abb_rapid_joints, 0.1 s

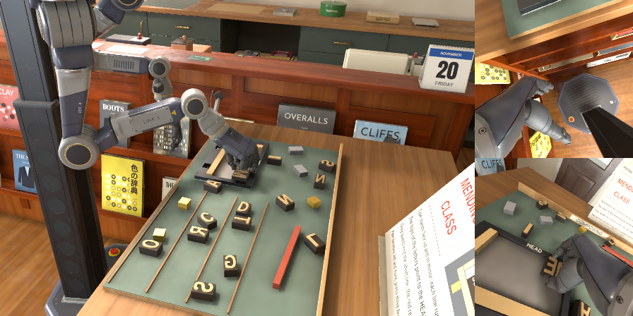R joints 58 -1 -74 105 -10 -66 33, 463 -107 42, 7 19 -98, 97 -22 3, 23, tips 15 20 124, 15 72 125, 7 45 62, -10 43 55, -22 41 51. L joints 20 -42 -15 125 -1 -80 1, 164 126 -9, -52 -22 -82, -84 -3 54, 96, tips 15 12 123, 21 -106 124, 4 -106 125, -13 -107 122, -28 -104 102. Torso joints 672. Base. Camera 491 -1079 645, -4 86 -51, 100 6 3
T_ROB_R: MoveAbsJ [57.6,-0.6,-73.6,105.0,-10.5,-65.7,33.3], vmax, fine, tool0;
T_ROB_R: g_MoveTo 23.5;
T_ROB_R: Set_thumb [15.0,19.9,124.1];
T_ROB_R: Set_index [15.1,71.9,125.5];
T_ROB_R: Set_middle [6.6,44.8,62.4];
T_ROB_R: Set_ring [-9.9,43.3,55.4];
T_ROB_R: Set_little [-21.8,41.4,50.9];
T_ROB_L: MoveAbsJ [19.7,-42.2,-15.3,125.0,-0.5,-80.0,0.5], vmax, fine, tool0;
T_ROB_L: g_MoveTo 96.0;
T_ROB_L: Set_thumb [15.1,12.0,123.1];
T_ROB_L: Set_index [21.1,-105.7,124.2];
T_ROB_L: Set_middle [4.0,-106.2,125.3];
T_ROB_L: Set_ring [-12.5,-106.9,121.5];
T_ROB_L: Set_little [-28.1,-104.4,102.2];
Set_torso [671.5];
Set_base [0.0,0.0,0.0];

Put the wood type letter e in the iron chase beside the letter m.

T_ROB_R: MoveAbsJ [57.7,-0.7,-73.5,105.1,-10.6,-65.7,33.2], vmax, fine, tool0;
T_ROB_R: g_MoveTo 8.3;
T_ROB_R: Set_thumb [16.0,28.9,123.1];
T_ROB_R: Set_index [16.1,62.9,123.5];
T_ROB_R: Set_middle [6.6,44.9,62.4];
T_ROB_R: Set_ring [-10.1,43.6,55.1];
T_ROB_R: Set_little [-21.3,41.0,51.8];
Set_base [0.1,0.0,0.0];
